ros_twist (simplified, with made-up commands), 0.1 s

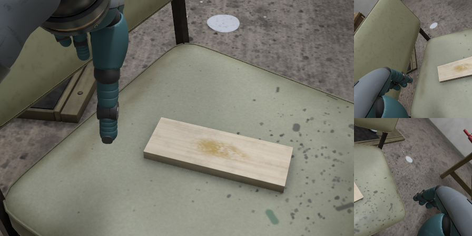R 520 -154 737, 0 0 -100, 100 0 0, 96, tips 15 -12 123, 21 106 124, 4 106 125, -13 107 122, -28 104 102. L 486 226 738, 0 0 -100, -100 1 0, 96, tips 15 12 123, 21 -106 124, 4 -106 125, -13 -107 122, -28 -104 102. Camera 116 198 1040, 72 -7 -69, -10 -100 0

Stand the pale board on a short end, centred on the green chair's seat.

right_twist: {linear: {x: 0.000, y: 0.000, z: 0.000}, angular: {x: 0.00, y: 0.00, z: 0.00}}
right_gripper: {position: 0.096}
right_thumb: {thumb_x: 0.000, thumb_y: 0.000, thumb_z: 0.000}
right_index: {index_x: 0.000, index_y: 0.000, index_z: 0.000}
right_middle: {middle_x: 0.000, middle_y: 0.000, middle_z: 0.000}
right_ring: {ring_x: 0.000, ring_y: 0.000, ring_z: 0.000}
right_little: {little_x: 0.000, little_y: 0.000, little_z: 0.000}
left_twist: {linear: {x: 0.132, y: -0.130, z: -0.152}, angular: {x: 0.01, y: 0.01, z: -0.25}}
left_gripper: {position: 0.096}
left_thumb: {thumb_x: 0.000, thumb_y: 0.000, thumb_z: 0.000}
left_index: {index_x: 0.000, index_y: 0.000, index_z: 0.000}
left_middle: {middle_x: 0.000, middle_y: 0.000, middle_z: 0.000}
left_ring: {ring_x: 0.000, ring_y: 0.000, ring_z: 0.000}
left_little: {little_x: 0.000, little_y: 0.000, little_z: 0.000}
